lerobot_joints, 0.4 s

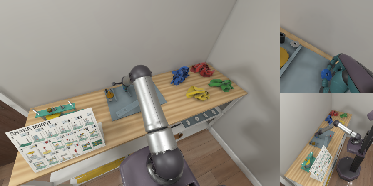R joints 5 69 6 66 -47 12 48, 753 -23 41, 0 0 -100, 98 -18 0, 13, tips 17 26 107, 17 66 108, 6 43 64, -10 41 58, -21 40 52. Torso joints 810. Base. Camera 16 125 832, 61 -24 -75, -37 -93 0
{"j1.pos": 5.1, "j2.pos": 68.7, "j3.pos": 6.0, "j4.pos": 65.7, "j5.pos": -46.9, "j6.pos": 12.3, "j7.pos": 48.5, "grip.pos": 14, "thumb_x.pos": 17.1, "thumb_y.pos": 26.4, "thumb_z.pos": 106.6, "index_x.pos": 17.4, "index_y.pos": 66.0, "index_z.pos": 107.6, "middle_x.pos": 6.5, "middle_y.pos": 43.4, "middle_z.pos": 64.4, "ring_x.pos": -9.7, "ring_y.pos": 41.0, "ring_z.pos": 57.5, "little_x.pos": -21.5, "little_y.pos": 40.4, "little_z.pos": 52.2, "t1.pos": 809.6, "forward.pos": 0.0, "left.pos": 0.0, "turn_left.pos": 0.0}

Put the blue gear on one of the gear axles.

{"j1.pos": 2.1, "j2.pos": 66.8, "j3.pos": 4.9, "j4.pos": 67.7, "j5.pos": -46.4, "j6.pos": 12.0, "j7.pos": 50.4, "grip.pos": 0, "thumb_x.pos": 17.1, "thumb_y.pos": 31.3, "thumb_z.pos": 104.8, "index_x.pos": 18.5, "index_y.pos": 60.3, "index_z.pos": 105.7, "middle_x.pos": 6.5, "middle_y.pos": 44.4, "middle_z.pos": 63.2, "ring_x.pos": -10.7, "ring_y.pos": 42.3, "ring_z.pos": 56.1, "little_x.pos": -21.5, "little_y.pos": 41.5, "little_z.pos": 51.1, "t1.pos": 809.6, "forward.pos": 0.0, "left.pos": 0.0, "turn_left.pos": 0.0}
